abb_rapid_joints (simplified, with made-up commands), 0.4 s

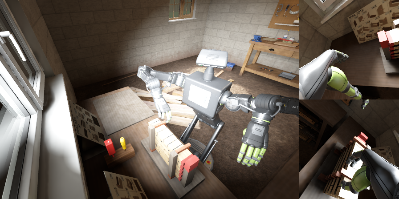R joints 111 37 -89 102 116 -63 -12, 431 -31 297, 0 0 -100, 22 98 0, 49, tips 15 15 124, 24 79 125, 6 79 125, -10 41 65, -21 39 59. L joints 8 110 23 117 96 -82 48, 387 384 360, -1 0 -100, -97 -26 1, 96, tips 15 12 123, 21 -106 124, 4 -106 125, -13 -107 122, -28 -104 102. Torso joints 408. Base. Camera 904 389 896, -52 -62 -59, -75 67 -3
T_ROB_R: MoveAbsJ [110.7,37.1,-89.4,102.0,116.2,-62.7,-12.3], v10, fine, tool0;
T_ROB_R: g_MoveTo 48.8;
T_ROB_R: Set_thumb [14.7,15.1,124.2];
T_ROB_R: Set_index [24.1,78.6,125.1];
T_ROB_R: Set_middle [6.1,79.1,124.9];
T_ROB_R: Set_ring [-9.6,41.2,64.8];
T_ROB_R: Set_little [-21.1,39.0,59.3];
T_ROB_L: MoveAbsJ [7.5,110.2,23.4,117.0,95.7,-81.7,47.6], v10, fine, tool0;
T_ROB_L: g_MoveTo 96.0;
T_ROB_L: Set_thumb [15.0,12.0,123.1];
T_ROB_L: Set_index [21.1,-105.6,124.2];
T_ROB_L: Set_middle [4.0,-106.2,125.3];
T_ROB_L: Set_ring [-12.6,-106.9,121.5];
T_ROB_L: Set_little [-28.1,-104.4,102.2];
Set_torso [407.6];
Set_base [0.0,0.0,0.0];

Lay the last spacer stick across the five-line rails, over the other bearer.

T_ROB_R: MoveAbsJ [117.2,47.3,-87.2,118.0,120.0,-63.6,-4.0], v300, fine, tool0;
T_ROB_R: g_MoveTo 50.1;
T_ROB_R: Set_thumb [14.8,14.1,124.2];
T_ROB_R: Set_index [24.1,79.2,125.0];
T_ROB_R: Set_middle [6.0,79.7,124.9];
T_ROB_R: Set_ring [-9.7,40.2,65.5];
T_ROB_R: Set_little [-20.7,38.9,59.5];
T_ROB_L: MoveAbsJ [7.5,110.3,23.5,116.8,95.8,-81.6,47.5], v10, fine, tool0;
Set_base [0.0,0.1,0.0];
